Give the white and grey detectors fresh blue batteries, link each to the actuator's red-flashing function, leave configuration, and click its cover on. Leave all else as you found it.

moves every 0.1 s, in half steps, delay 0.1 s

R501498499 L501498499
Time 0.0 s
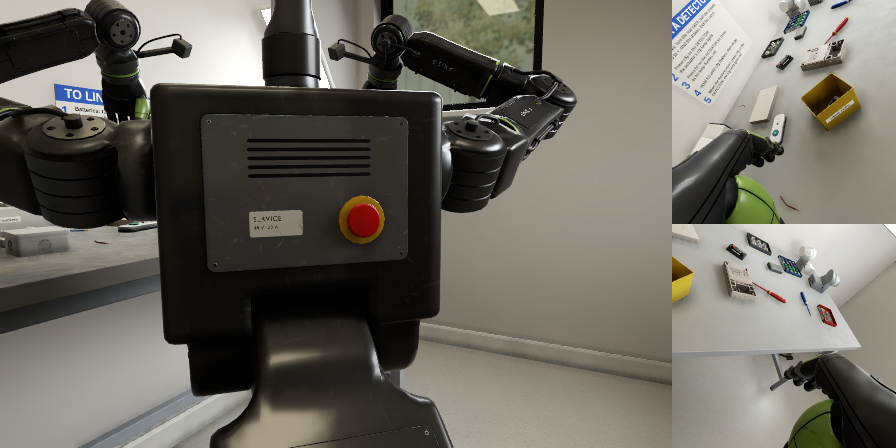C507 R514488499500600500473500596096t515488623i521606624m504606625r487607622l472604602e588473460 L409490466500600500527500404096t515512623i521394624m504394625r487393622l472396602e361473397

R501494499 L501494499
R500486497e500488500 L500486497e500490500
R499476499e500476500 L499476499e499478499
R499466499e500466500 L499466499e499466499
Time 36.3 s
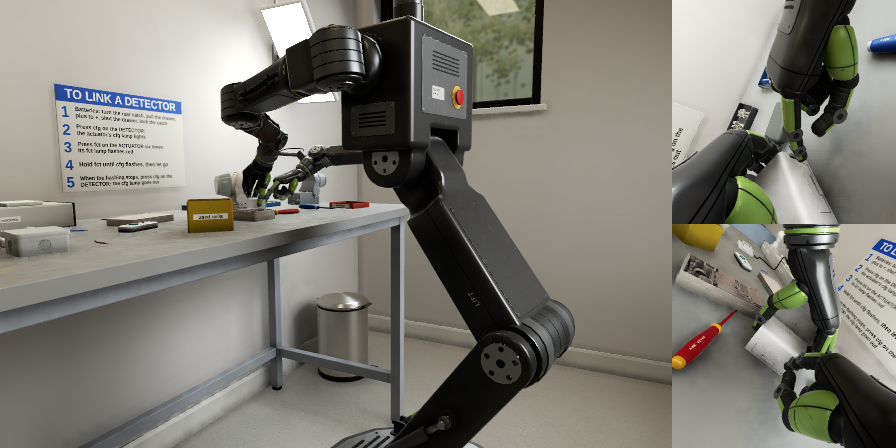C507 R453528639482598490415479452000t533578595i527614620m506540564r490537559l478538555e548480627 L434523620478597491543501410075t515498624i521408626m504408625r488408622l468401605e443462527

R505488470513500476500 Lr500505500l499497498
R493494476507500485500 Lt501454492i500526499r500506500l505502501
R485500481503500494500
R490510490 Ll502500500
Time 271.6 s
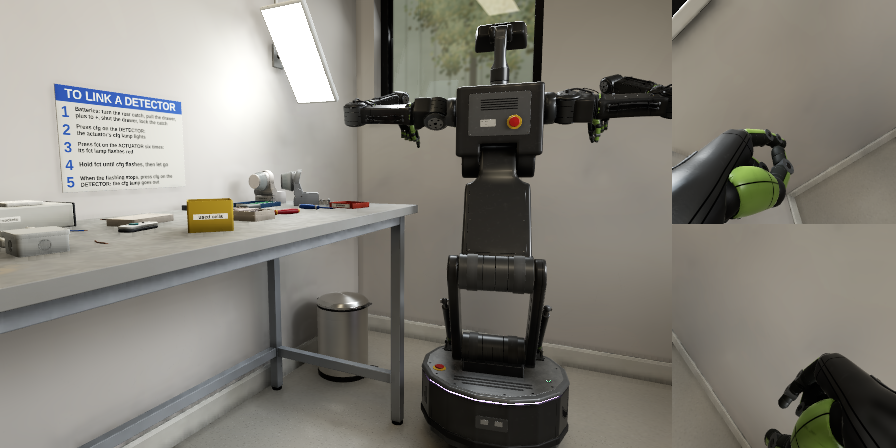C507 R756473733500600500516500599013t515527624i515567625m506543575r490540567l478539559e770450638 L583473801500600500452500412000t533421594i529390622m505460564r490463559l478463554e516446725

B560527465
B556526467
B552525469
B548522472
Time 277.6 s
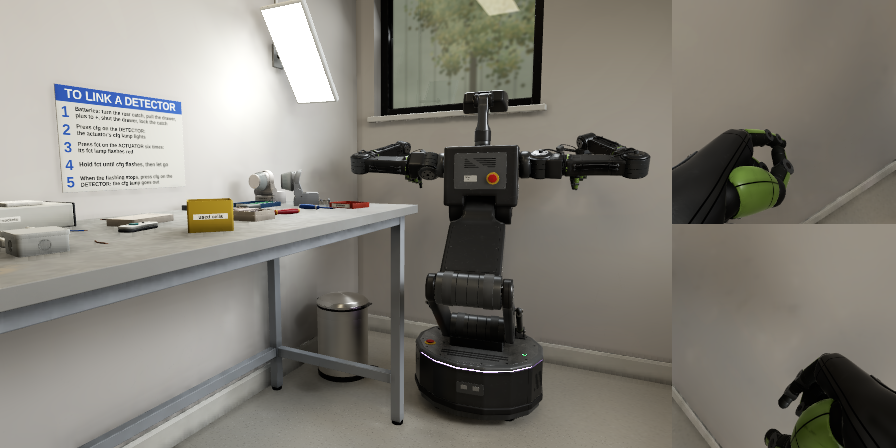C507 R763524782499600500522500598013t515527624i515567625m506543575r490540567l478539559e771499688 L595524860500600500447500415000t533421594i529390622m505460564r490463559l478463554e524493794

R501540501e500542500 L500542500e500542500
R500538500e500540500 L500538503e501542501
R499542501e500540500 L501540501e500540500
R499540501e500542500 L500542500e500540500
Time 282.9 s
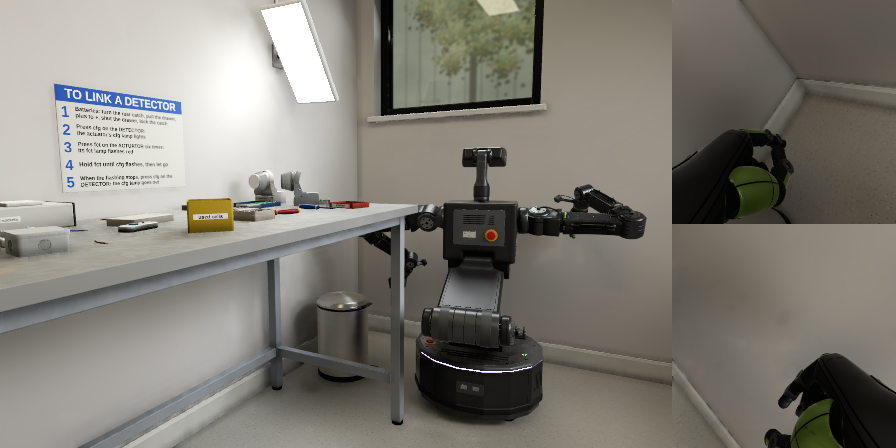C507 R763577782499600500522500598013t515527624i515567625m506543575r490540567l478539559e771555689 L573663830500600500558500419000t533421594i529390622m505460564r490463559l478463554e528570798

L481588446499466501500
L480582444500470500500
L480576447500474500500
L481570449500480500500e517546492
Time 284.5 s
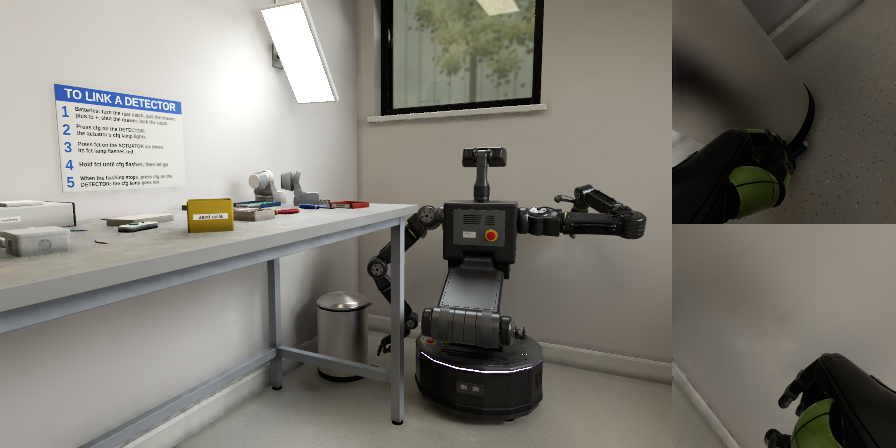C507 R763578782499600500522500598013t515527624i515567625m506543575r490540567l478539559e771555689 L557722784500600500592500461000t533421594i529390622m505460564r490463559l478463554e541609771

L497506494e504504493
hold
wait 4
L500500503
hold
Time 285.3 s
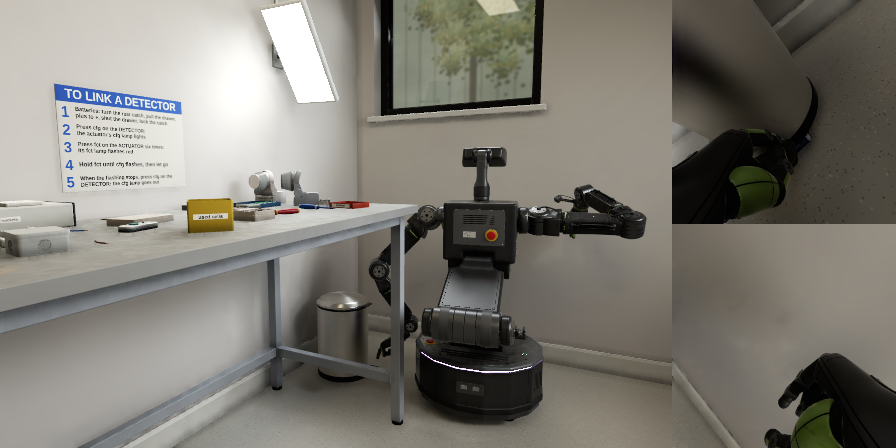C507 R763578782499600500522500598013t515527624i515567625m506543575r490540567l478539559e771554689 L556724783500600500593500462000t533421594i529390622m505460564r490463559l478463554e542611768

hold
hold
L493514513e507508493
L484528524e514514486
L478534526e520518486
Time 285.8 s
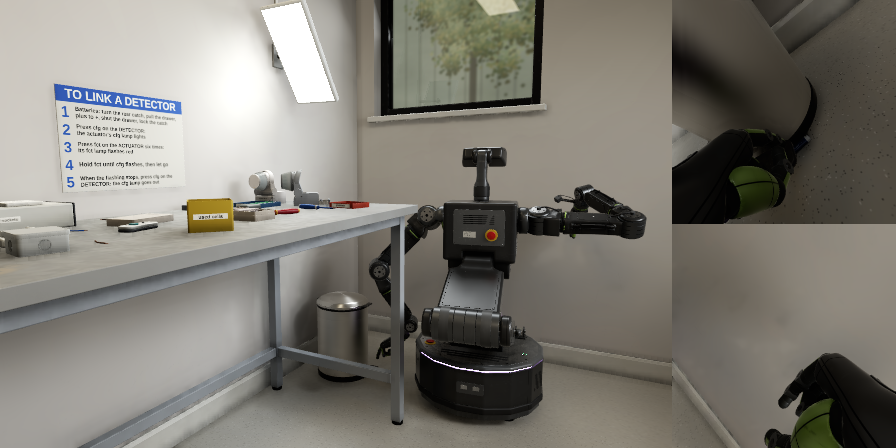C507 R763578782499600500522500598013t515527624i515567625m506543575r490540567l478539559e771554689 L556725784500600500593500462000t533421594i529390622m505460564r490463559l478463554e543612767

L478536526500498500500e523520489
L480534528e524520499
L481528524
L490516515
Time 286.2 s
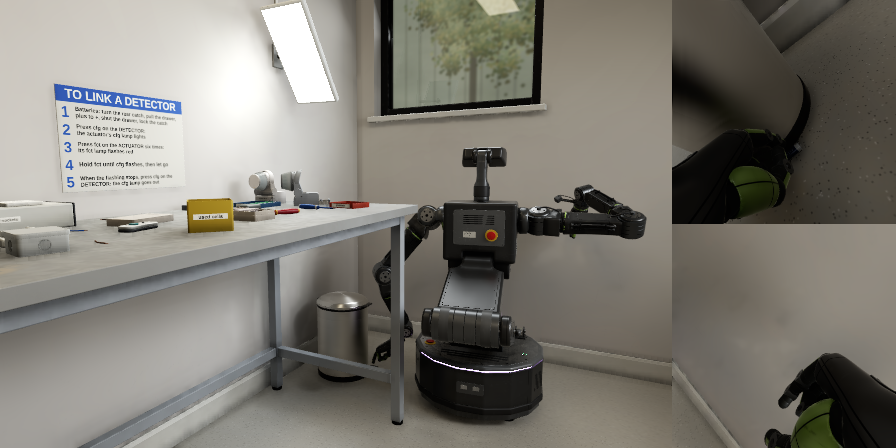C507 R763578782499600500522500598013t515527624i515567625m506543575r490540567l478539559e771555689 L551733790500600500593500463000t533421594i529390622m505460564r490463559l478463554e548616765

hold
hold
hold
L500502500
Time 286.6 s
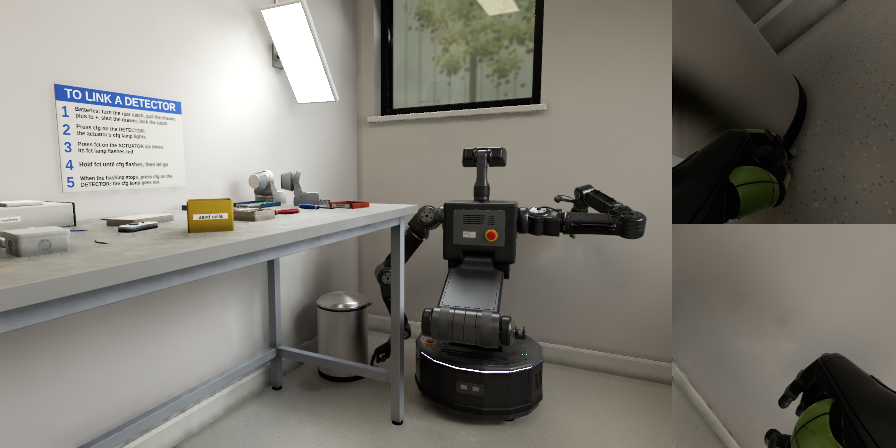C507 R763578782499600500522500598013t515527624i515567625m506543575r490540567l478539559e771554689 L550735792500600500593500463000t533421594i529390622m505460564r490463559l478463554e550617766

L503506500
L504508502
L503508503
L501508501
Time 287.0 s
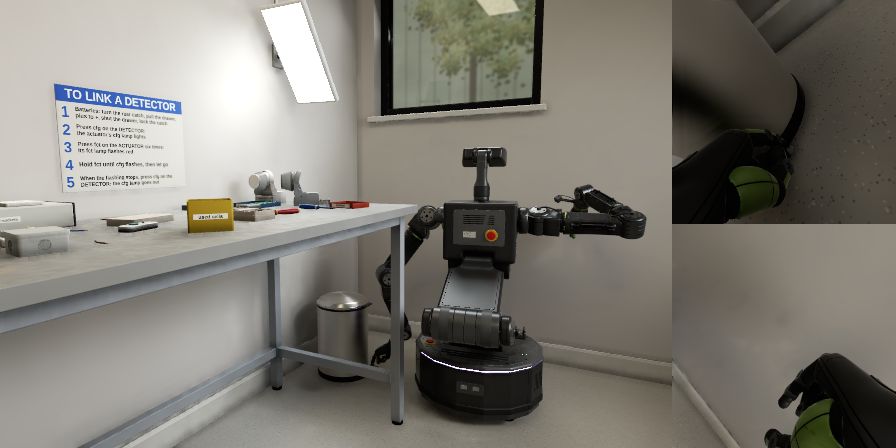C507 R763578782499600500522500598013t515527624i515567625m506543575r490540567l478539559e771554689 L550737792500600500593500463000t533421594i529390622m505460564r490463559l478463554e552619766

L500506500
L497504500
L496502501
L496502501
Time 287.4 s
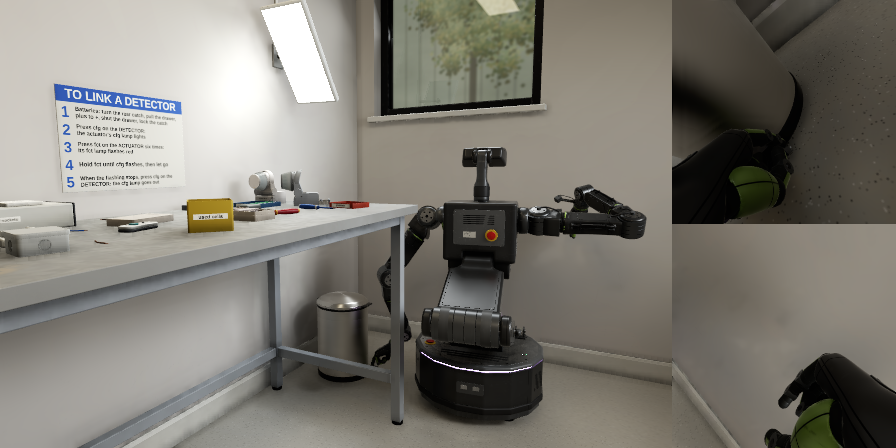C507 R763578782499600500522500598013t515527624i515567625m506543575r490540567l478539559e771554689 L550738792500600500593500463000t533421594i529390622m505460564r490463559l478463554e553619766

L496504501
L497504500
L497504500
L497504500
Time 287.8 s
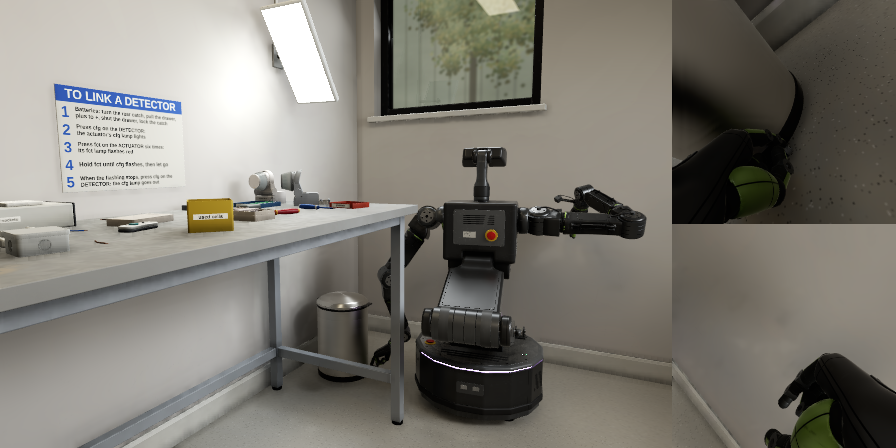C507 R763578782499600500522500598013t515527624i515567625m506543575r490540567l478539559e771554689 L549739792500600500593500463000t533421594i529390622m505460564r490463559l478463554e554620766

L497504500
L497502500
L497502500
L496504501
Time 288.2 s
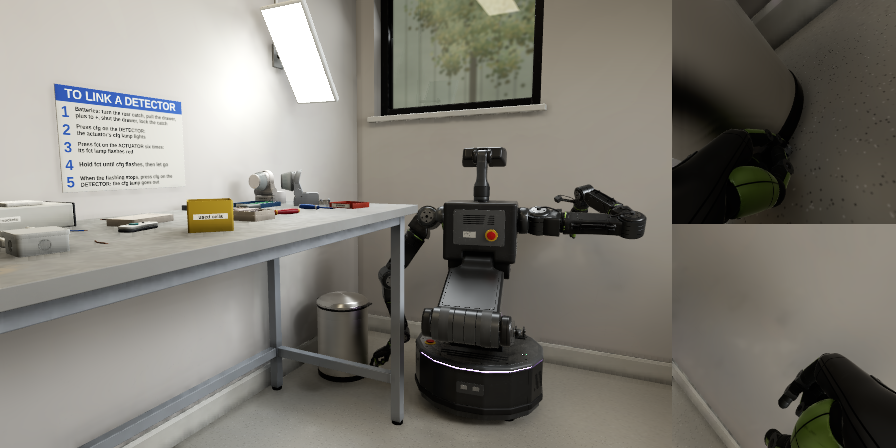C507 R763578782499600500522500598013t515527624i515567625m506543575r490540567l478539559e771554689 L548740792500600500593500463000t533421594i529390622m505460564r490463559l478463554e554620766

L497504503
L501498499
L501498499
L500500500
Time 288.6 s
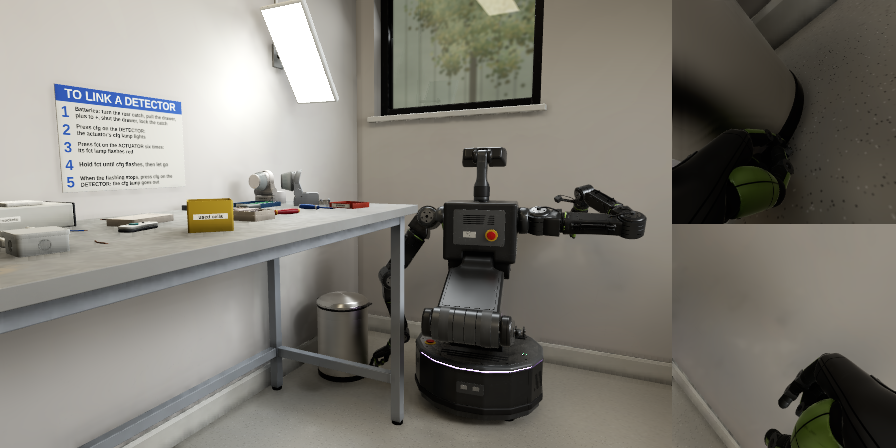C507 R763578782499600500522500598013t515527624i515567625m506543575r490540567l478539559e771554689 L548740792500600500593500463000t533421594i529390622m505460564r490463559l478463554e554620766

hold
hold
Lm501499499
L501500501
L503500506496492501500
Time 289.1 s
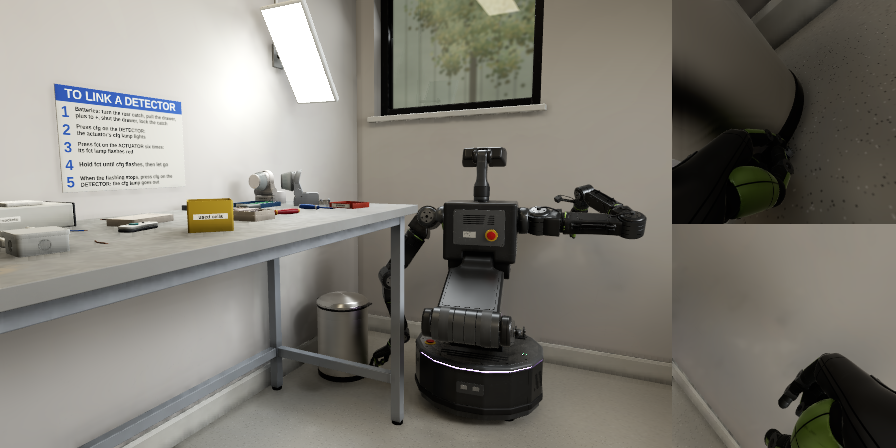C507 R763578782499600500522500598013t515527624i515567625m506543575r490540567l478539559e771554689 L548740792500600500593500463000t533421594i529390622m505460564r490463559l478463554e554620766

L504498510491484503500
L505498511491482503500
L505498511491482503500
L504498513491482503500
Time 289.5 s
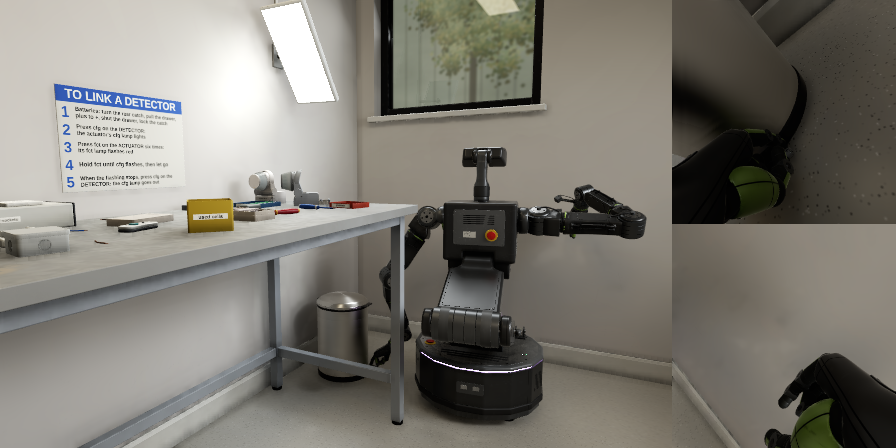C507 R763578782499600500522500598013t515527624i515567625m506543575r490540567l478539559e771554689 L549740794499600495596500474000t533421594i529390622m506459563r490463559l478463554e556622769

L504498513490482501500m499501501
L504498513492482500500
L504498513493482501500
L504500513491482503500
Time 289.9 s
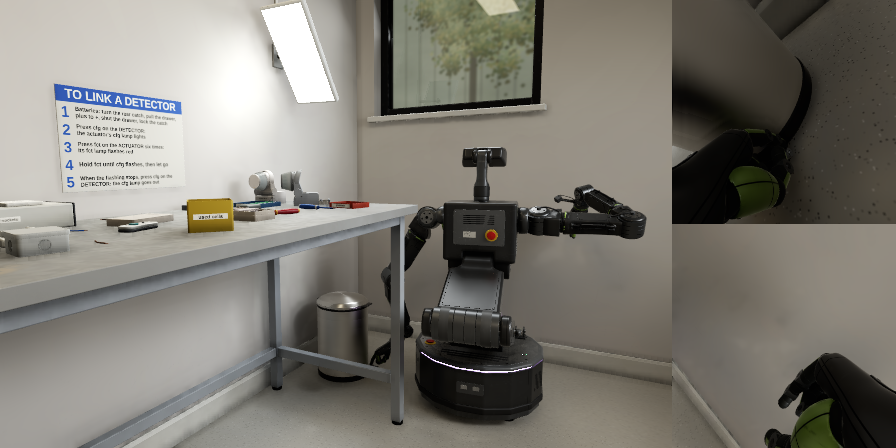C507 R763578782499600500522500598013t515527624i515567625m506543575r490540567l478539559e771554689 L550739796499599488599499487000t533421594i529390622m505460564r490463559l478463554e559623772

L503500514490482501500
L501500510492484500500
L501502504
L501504501
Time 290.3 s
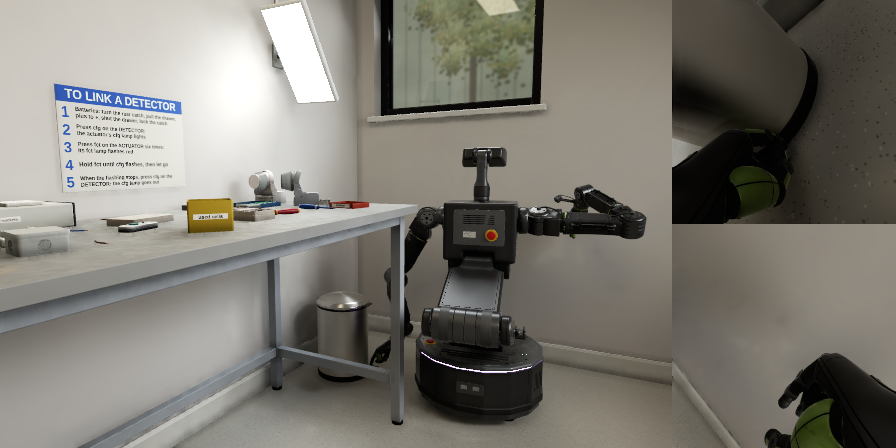C507 R763578782499600500522500598013t515527624i515567625m506543575r490540567l478539559e771554689 L551739798500598482600499500000t533421594i529390622m505460564r490463559l478463554e563624776

L500504500
L500504500
L500504500
L503504500
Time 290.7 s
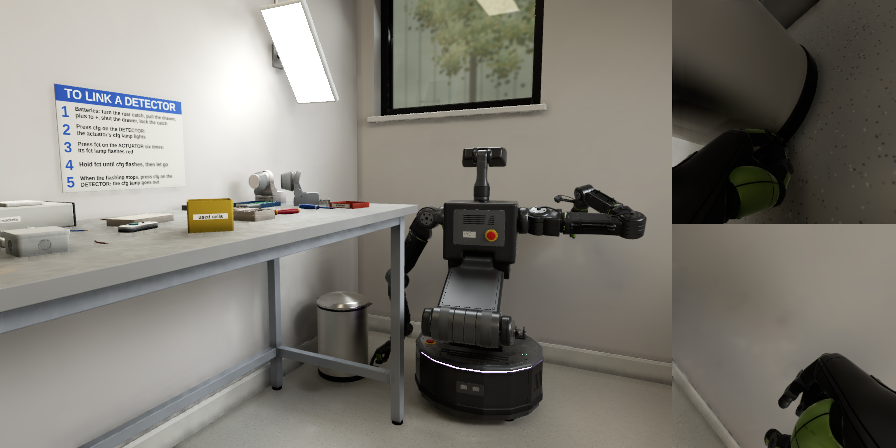C507 R763578782499600500522500598013t515527624i515567625m506543575r490540567l478539559e771554689 L551740798500598482600500500000t533421594i529390622m505460564r490463559l478463554e564625776

L501504499i500499499
L500504500i500501500
L500504500
L501504501
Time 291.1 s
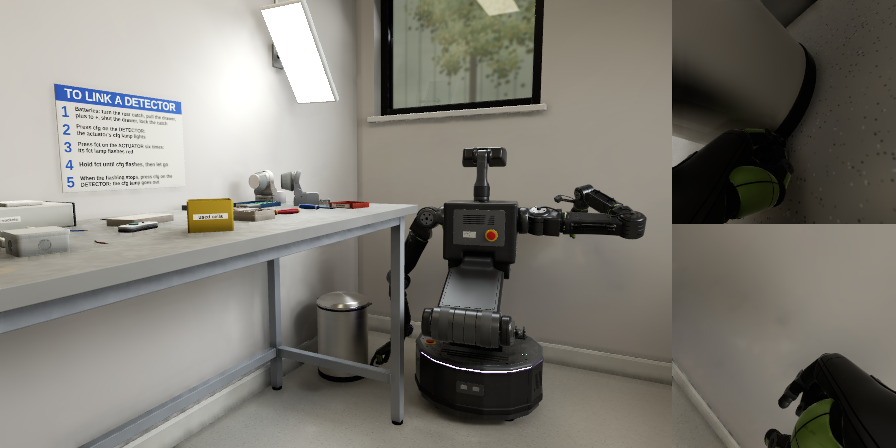C507 R763578782499600500522500598013t515527624i515567625m506543575r490540567l478539559e771554689 L551741798500598482600500500000t533421594i529389621m505460564r490463559l478463554e565625776

L500504500
L500504500
L500504500
L500504500
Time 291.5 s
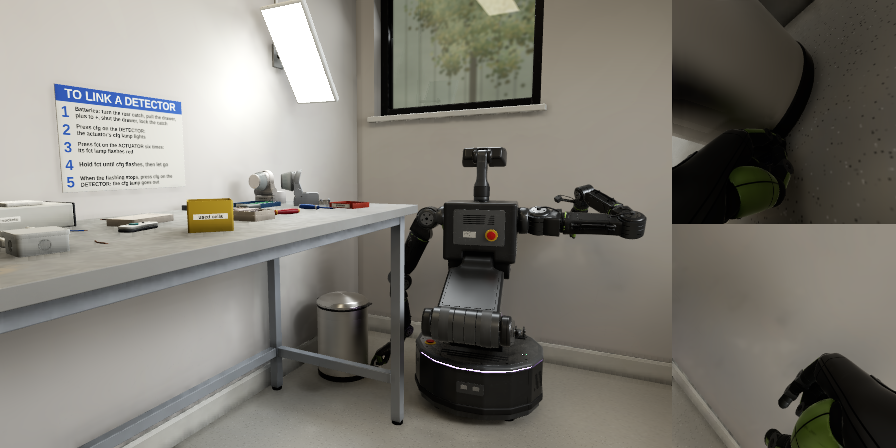C507 R763578782499600500522500598013t515527624i515567625m506543575r490540567l478539559e771554689 L551742798500598482600499500000t533421594i529390621m505460564r490463559l478463554e567626777

L501504499
L501504499
L501504501
L500500500
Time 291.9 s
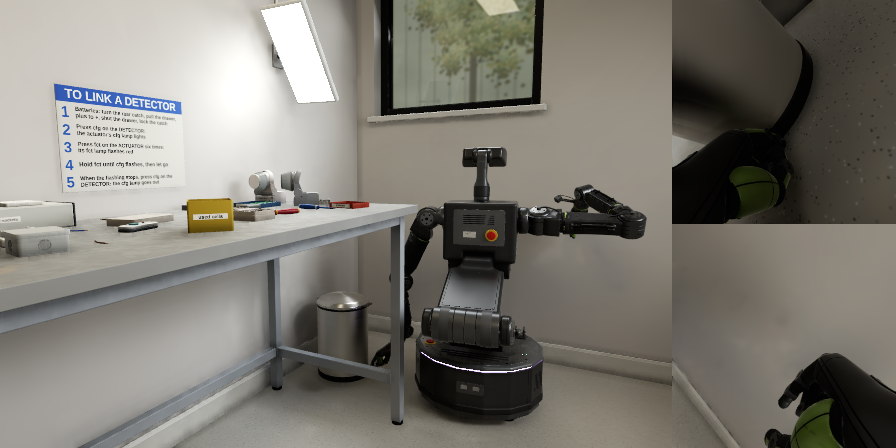C507 R763578782499600500522500598013t515527624i515567625m506543575r490540567l478539559e771554689 L551743798500598482600500500000t533421594i529390621m505460564r490463559l478463554e569626777

hold
hold
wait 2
Li499501500
L501498499
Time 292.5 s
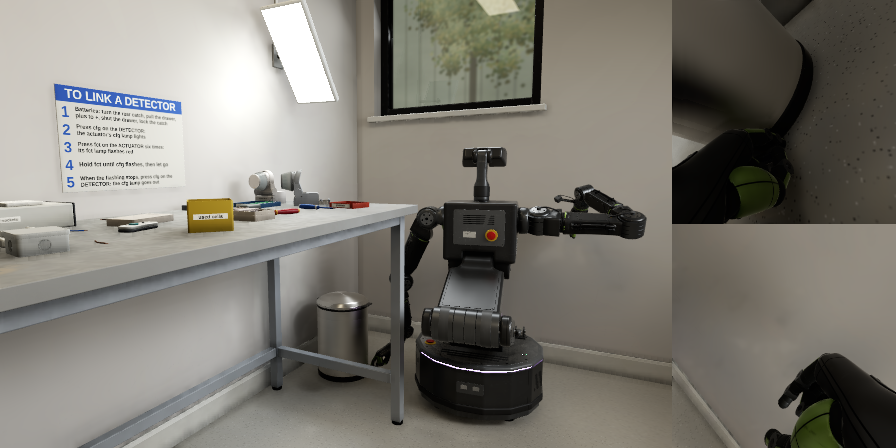C507 R763578782499600500522500598013t515527624i515567625m506543575r490540567l478539559e771554689 L551743798500598482600500500000t533421594i529390621m505460564r490463559l478463554e568626777

L506498494500498500500
L510498490501498501500
L514498489
L516498490i501499500
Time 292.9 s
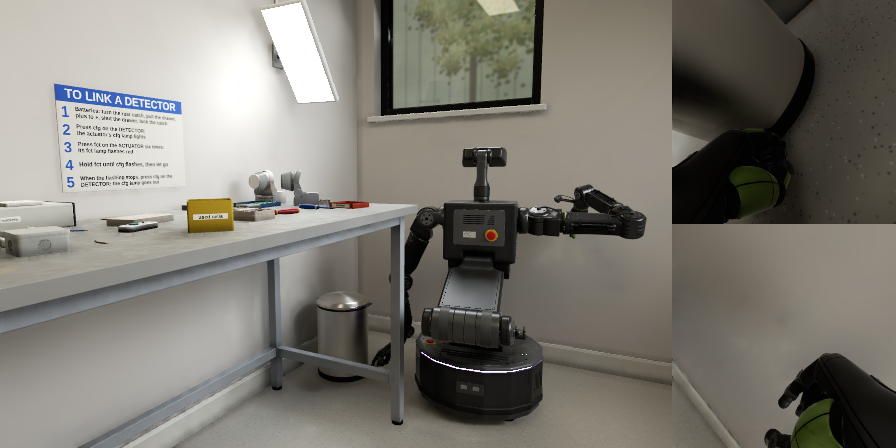C507 R763578782499600500522500598013t515527624i515567625m506543575r490540567l478539559e771554689 L553743796500598483600500500000t533421594i528391621m505460564r490463559l478463554e568626775

L519500493
L520500495
L520500495
L519500493
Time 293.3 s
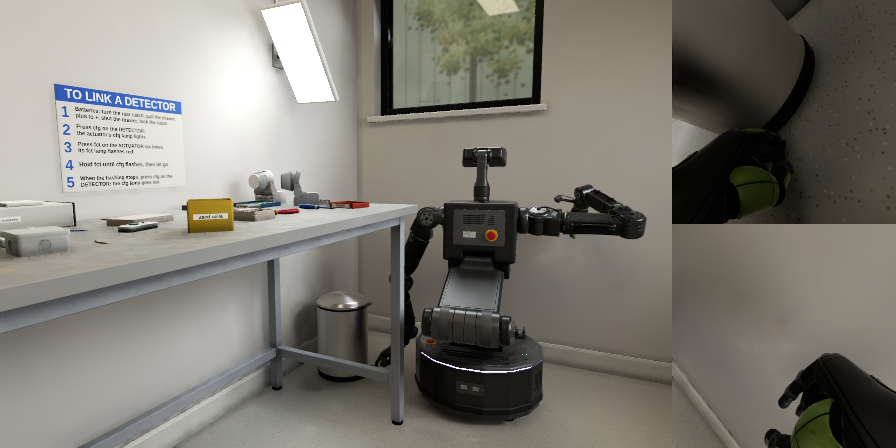C507 R763578782499600500522500598013t515527624i515567625m506543575r490540567l478539559e771554689 L557742795500599483600500500000t533421594i529390621m505460564r490463559l478463554e568627774

L519500493
L519500493
L520500495
L520500495
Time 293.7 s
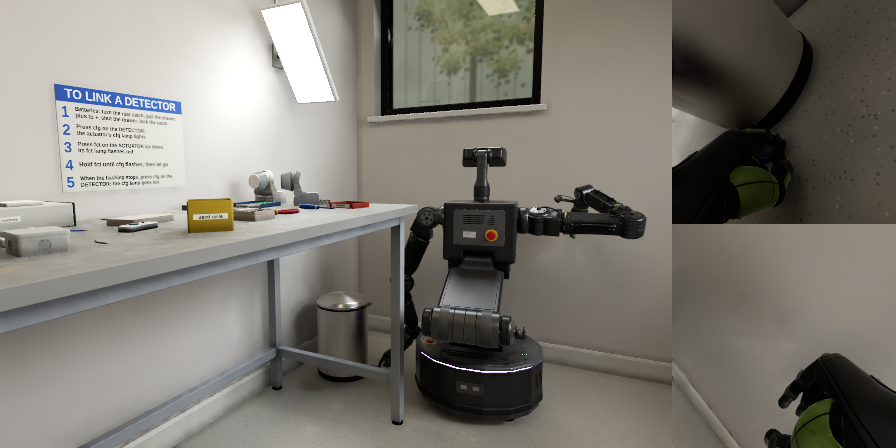C507 R763578782499600500522500598013t515527624i515567625m506543575r490540567l478539559e771554689 L561743793500598483600500500000t533421594i529390621m505460564r490463559l478463554e569627773

L517500495
L513494496501500499500
L501476499504500499500
L492456497506504500500
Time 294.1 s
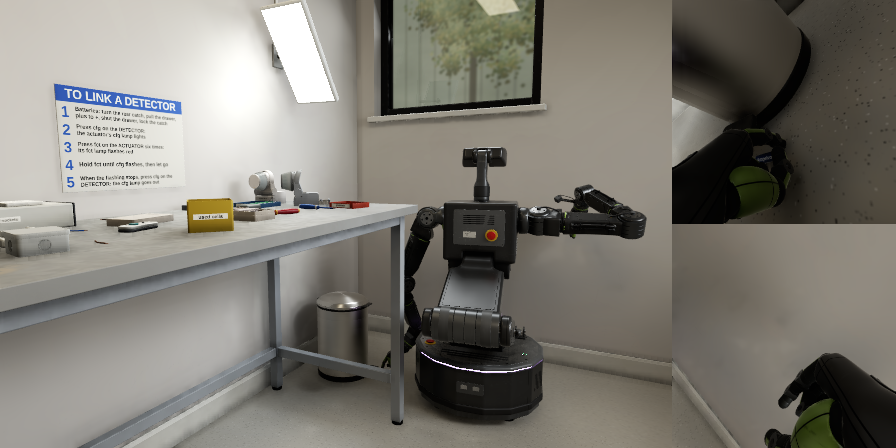C507 R763578782499600500522500598013t515527624i515567625m506543575r490540567l478539559e771554689 L565741793500599484600500500000t533421594i529390621m505460564r490463559l478463554e567626771

L488444487510512499500
L486440477511520497500e419456473
L484438469511526497500e421450476
L485440464514528497500e431450472
